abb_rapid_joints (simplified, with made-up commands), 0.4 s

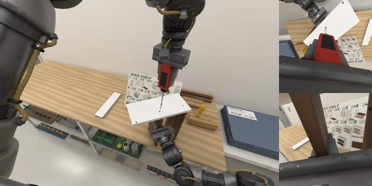R joints 37 19 -97 96 57 -23 -149, 548 18 204, 87 50 0, 50 -87 0, 15. L joints 135 -6 -119 80 -65 49 149, 516 -2 512, 1 0 -100, 45 89 0, 42. Torso joints 931. Base. Head 12 42. Camera 133 18 774, 73 16 -67, 21 -98 0
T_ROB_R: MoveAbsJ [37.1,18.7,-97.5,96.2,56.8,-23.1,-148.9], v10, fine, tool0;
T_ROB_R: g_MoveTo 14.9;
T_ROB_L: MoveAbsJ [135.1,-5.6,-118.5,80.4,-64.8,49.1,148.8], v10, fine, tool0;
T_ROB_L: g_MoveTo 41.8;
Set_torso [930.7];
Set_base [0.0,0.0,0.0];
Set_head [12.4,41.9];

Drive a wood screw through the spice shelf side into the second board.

T_ROB_R: MoveAbsJ [37.2,18.8,-97.6,96.4,56.9,-23.3,-149.4], v10, fine, tool0;
T_ROB_R: g_MoveTo 0.0;
T_ROB_L: MoveAbsJ [134.3,-4.9,-118.1,81.7,-64.6,47.7,149.4], v20, fine, tool0;
T_ROB_L: g_MoveTo 32.2;
Set_head [12.2,41.9];
